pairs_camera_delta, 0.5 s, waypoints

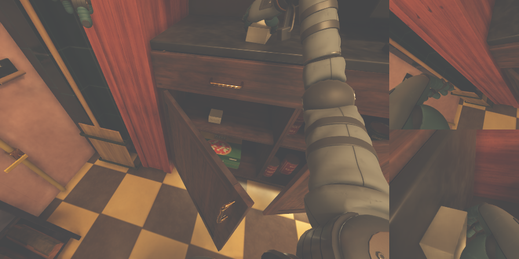R 228 -342 543, 41 -5 91, -87 -34 37, 61, tips 15 11 124, 21 88 126, 4 87 126, -12 87 122, -27 86 109. L -189 -203 274, 0 71 71, 44 64 -63, 96, tips 15 12 123, 21 -106 124, 4 -106 125, -13 -107 122, -28 -104 102. Camera 620, 0 -70 -71

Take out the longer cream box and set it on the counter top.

R: position x=+0 y=+0 z=+0 rotation rx=+0.1 ry=-0.5 rz=-0.3 grip=+7 thumb thumb_x=+0 thumb_y=-3 thumb_z=+0 index index_x=+0 index_y=+4 index_z=+0 middle middle_x=+0 middle_y=+3 middle_z=+0 ring ring_x=+0 ring_y=+3 ring_z=+0 little little_x=+0 little_y=+3 little_z=+0 | L: position x=+0 y=+1 z=+0
